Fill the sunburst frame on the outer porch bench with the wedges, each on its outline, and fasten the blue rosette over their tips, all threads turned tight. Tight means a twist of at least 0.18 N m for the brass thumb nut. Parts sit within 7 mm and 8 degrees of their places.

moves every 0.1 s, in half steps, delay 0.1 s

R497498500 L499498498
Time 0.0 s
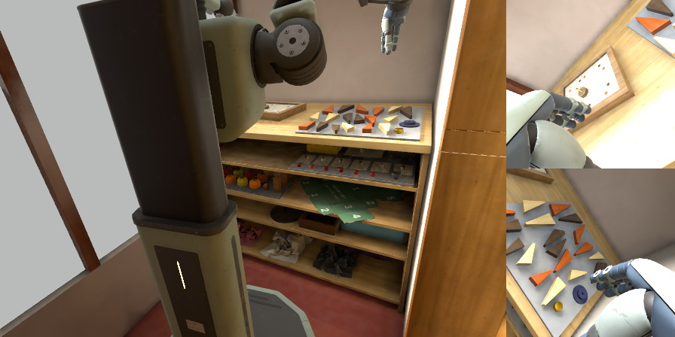C524 R591508462499600500534500594080t513490603i518589604m503590605r489590602e527438435 L495522537500600500465500406081t513510603i518411604m503411605r489410602e438441472

hold
Ri501500500r500491501
R498498497m501500500r500464495 L496500498
Ri502500500m502500500r502446473
Rr502456456
Rr502479460
hold
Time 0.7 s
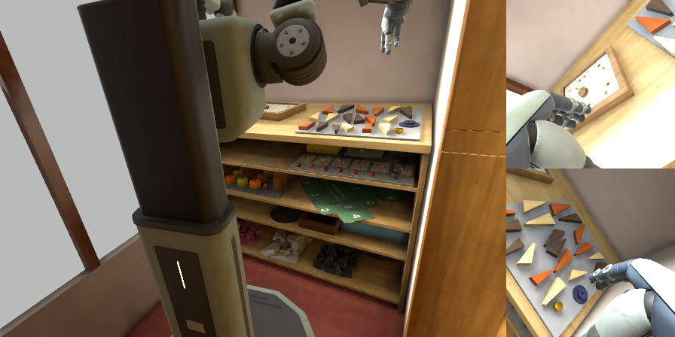C524 R591508462499600500534500594080t513490603i519589604m505590605r491537579e527438434 L495522537500600500465500406081t513510603i518411604m503411605r489410602e438441472

hold
R497500500i500499501r500500497 L498504497
R496506498t500503501i500494501m500496500 L490526487492500503500
R493510498t500507501i500490501m500493500 L483556473480502507500
R490514497t500510501i500489500m500490500 L473586457470502510500
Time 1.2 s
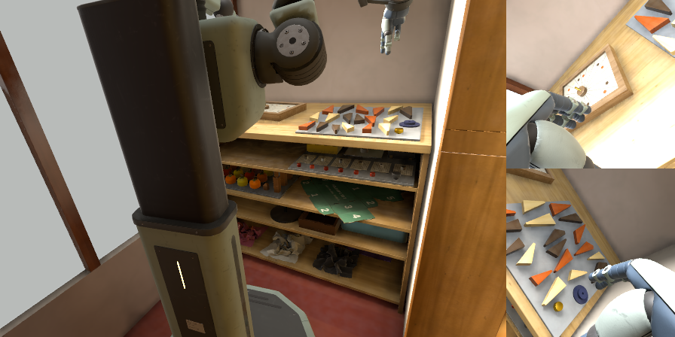C524 R591509462499600500534500594080t513490603i520587605m505589605r491534556e527438435 L494524536499600498465498406081t513510603i518411604m503411605r489410602e438441473

R490514497t500511500m500489500 L466608443462502513500
R490514497t500511500i500494499m500489500 L460614433459504515500
R490514497t500511500m500489500 L459614424458504514500
R490516497t500506500i500495500m500495500 L460604423460502513500
R488520497t500505500i500495500m500495500 L460596423460502513500
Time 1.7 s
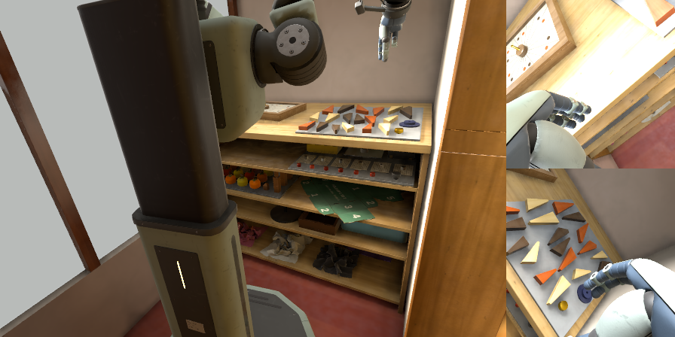C524 R589513461499600500534500594055t513506604i520573605m505573605r491534556e527439436 L486551520487593466465464414081t513510603i518411604m503411605r489410602e439449483

R488522497t500510499i500494500m500496499r500500499 L458594419460502513500
R486524498t500501500i500499500m500499500r501500500 L456596413458502511500
R486526498t500507500i500496500m500496500 L455596409458500511500
R486526495t500497500i501500500m500500501 L454596404458498511500
R486526495 L454596407460498510500
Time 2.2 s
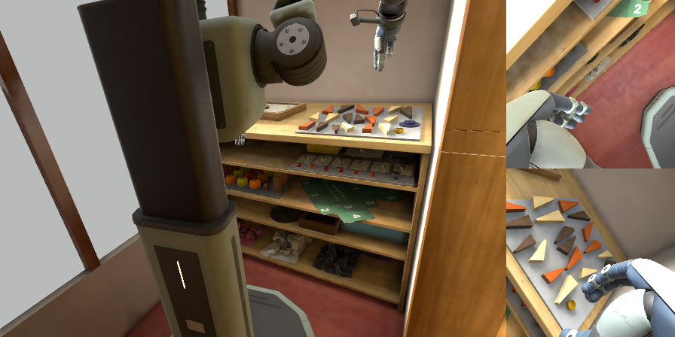C524 R586519461499600501534500594042t513513604i520568605m505568605r492534555e527440438 L474576497477572434470431434081t513510603i518411604m503411605r489410602e441464495

R486526495i500501500r499500500 L455596409462496509500
R485528496m500501500 L454600414467494509500
R485530496 L452606418470492510500
R485532496 L453610426477492509500
R485532496 L453614433484490509500
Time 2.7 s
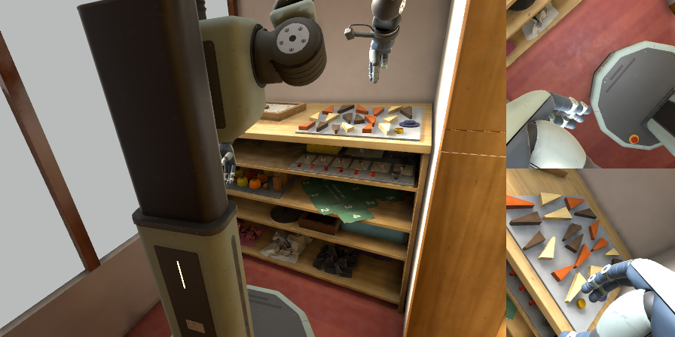C524 R583527461499600501534500594044t513511604i520568605m505568606r491534556e528442441 L463602473475544414480411460081t513510603i518411604m503411605r489410602e442491505

R485530496e505516521 L452618438493492508500
R484530495 L450620445498492507500
R485528496 L446620450503494508500
R486528495 L444618452508496507500
R486526495 L443616450511500504500
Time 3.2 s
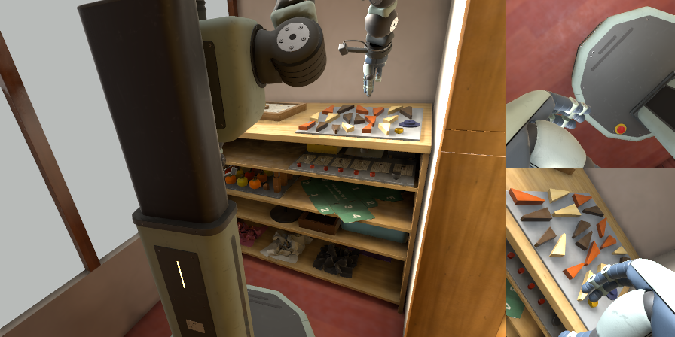C524 R579535460499600501534500594044t513511604i520568605m505568606r491534556e530445445 L450633458479535409489407466081t513510603i518411604m503411605r489410602e441523503

R488524497 L442612448511502504500
R488524497 L439608441511502502500
R488524497 L437602432513504500500
R488522497 L437592418510508500500
R489520496 L437582405507510500500
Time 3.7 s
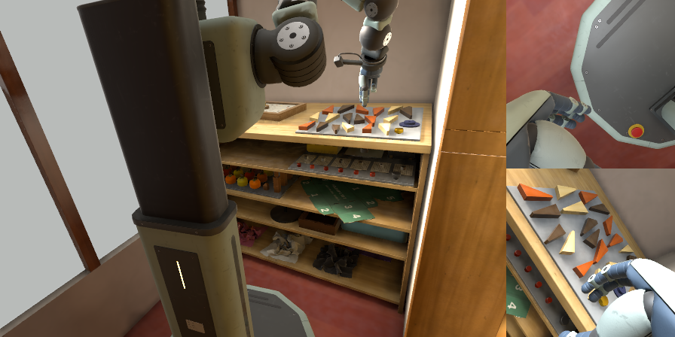C524 R576542460499600501534500594044t513511604i520568605m505568606r491534556e532448447 L434663443477543413492410458081t513510603i518411604m503410605r489410602e437550489

R492518496 L439564394503508498500
R493516498 L440546385498508497500
R493514498 L441530380494506499500
R493512498 L444518380492506499500
R493512498 L453506400492504499500
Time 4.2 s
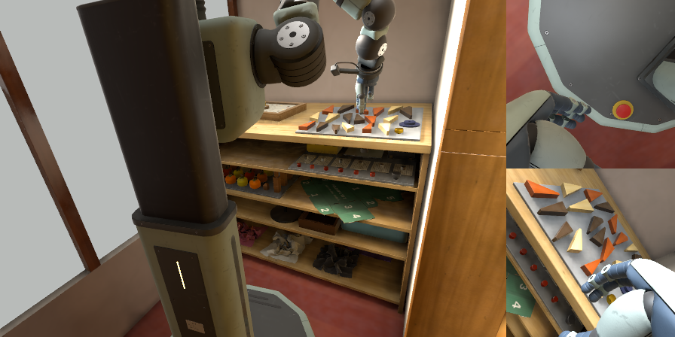C524 R574547459499600501534500594044t513511604i520568605m505568606r491534556e535450449 L418678415471543415488410459081t513510603i518411604m503410605r489410602e430568468

R493512498 L468500429493502500500
L483498463
hold
hold
hold
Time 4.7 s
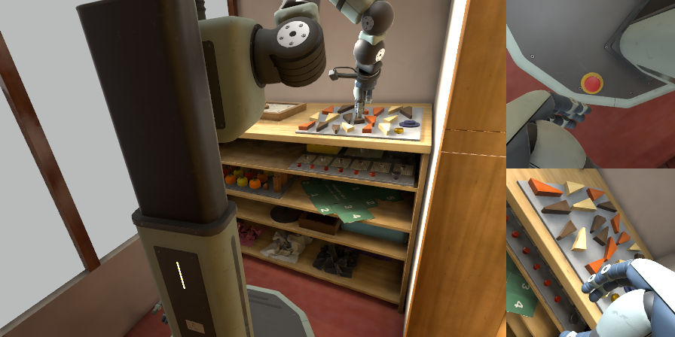C524 R573550459499600501534500594044t513511604i520568605m505568606r491534556e536451450 L411679399469539413487408463081t513510603i518411604m503410605r489410602e426572459

hold
hold
R498498497
hold
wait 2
B503500503
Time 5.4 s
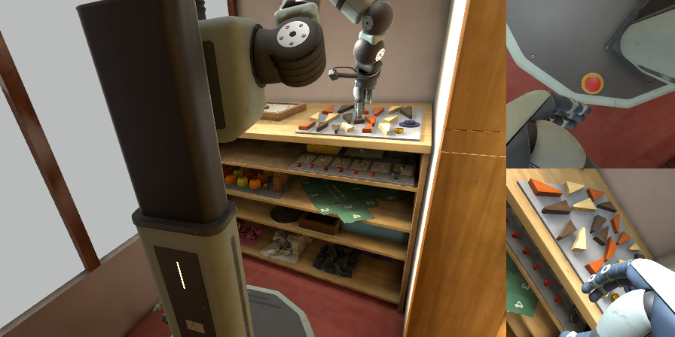C524 R573549459499600501534500594044t513511604i520568605m505568606r491534556e536451450 L411679399469539413487408463081t513510603i518411604m503410605r489410602e426572459

B512501512
B526502526
B539503539
B548504548
B553505553
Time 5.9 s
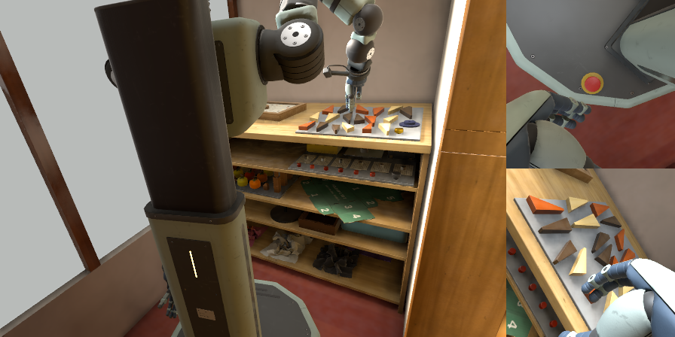C524 R571549479499600501526499597044t513511604i520568605m505568606r491534556e535451464 L414679406476539411490408462081t513510603i518411604m503410605r489410602e425572466

B555506555
B553506554
B547505548
B537503539
B525502526
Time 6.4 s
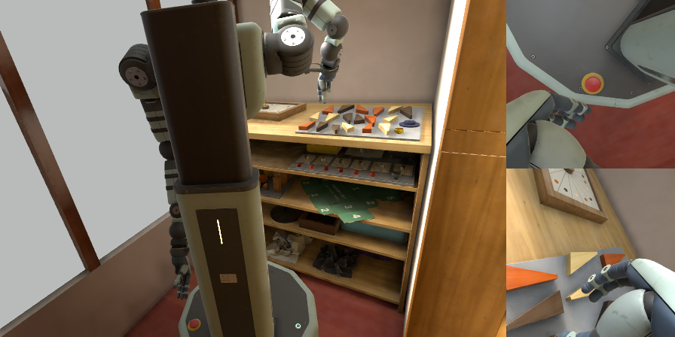C524 R561550522499600500508500600044t513511604i520568605m505568606r491534556e527451503 L419679422492539408497408461081t513510603i518411604m503410605r489410602e418572484

B512501512
hold
B500500501
B502500502
B504500504
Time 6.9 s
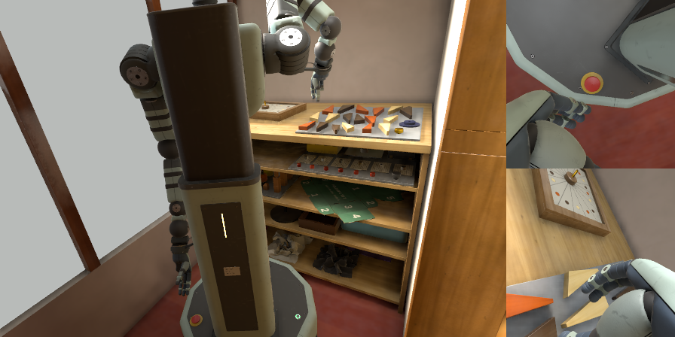C524 R556549532499600501503499600044t513511604i520568605m505568606r491534556e524451512 L420679426497539408499408461081t513510603i518411604m503410605r489410602e416572488

B505500504
B506500505
B507500506
B507501508
B508501508
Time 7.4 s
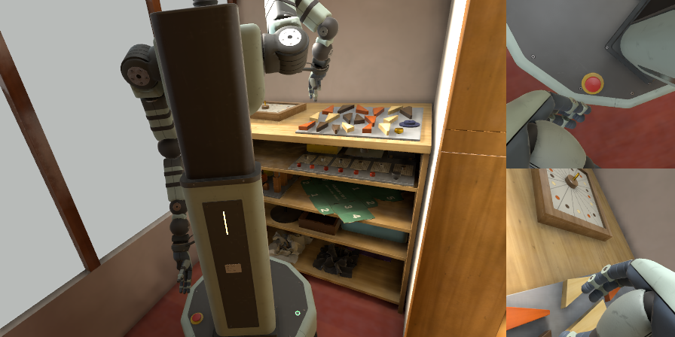C524 R555549538499600500501500600044t513511604i520568605m505568606r491534556e523451516 L420679429499539408500408461081t513510603i518411604m503410605r489410602e415572490

B509501509
B509500509
B509500510
B510501510
B511501511
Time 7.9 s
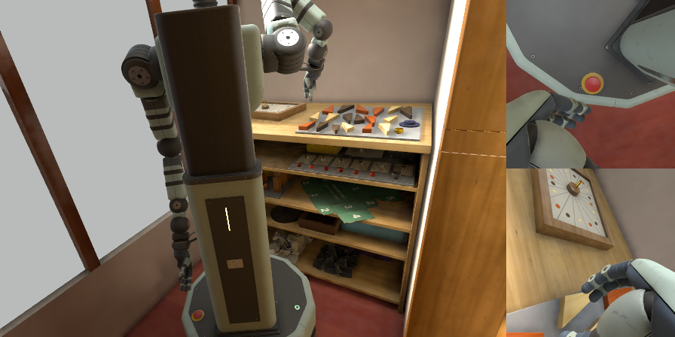C524 R551549545499600500498500600044t513511604i520568605m505568606r491534556e520451522 L420679432502539408501408461081t513510603i518411604m503410605r489410602e414572492

B511501511
B511500511
B511501511
B511501511
B511501511
